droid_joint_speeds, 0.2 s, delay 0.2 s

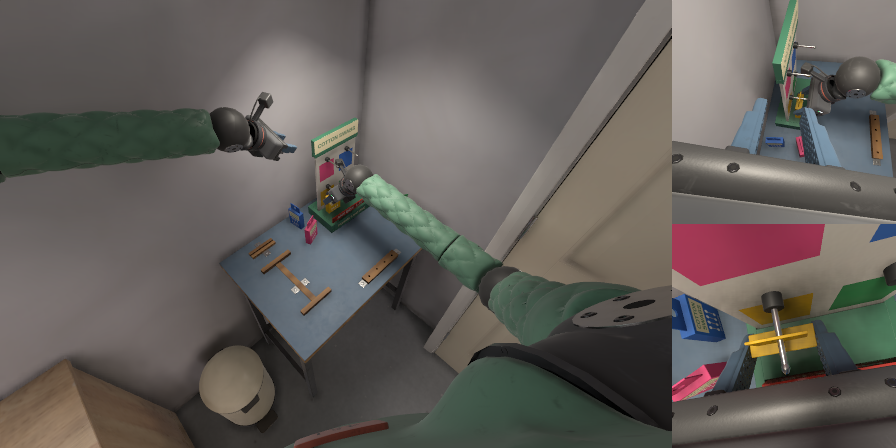R joints 23 32 -26 84 38 -57 -1, 890 -337 890, 55 19 -81, 33 -94 0, 57. L joints 90 23 -106 100 50 -29 28, 828 -179 1208, 44 -65 -61, -89 -37 -25, 36. Torso joints 938. Base. Head -23 49. Camera 139 -33 1693, 60 -25 -76, -39 -92 0

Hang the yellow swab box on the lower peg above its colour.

[0.01, -0.01, 0.00, -0.01, 0.01, -0.01, 0.00, 0.37, 0.00, 0.00, 0.00, -0.01, 0.01, 0.01, 0.00, 0.67, 0.000, 0.000, 0.000, 0.00, 0.00, 0.00]
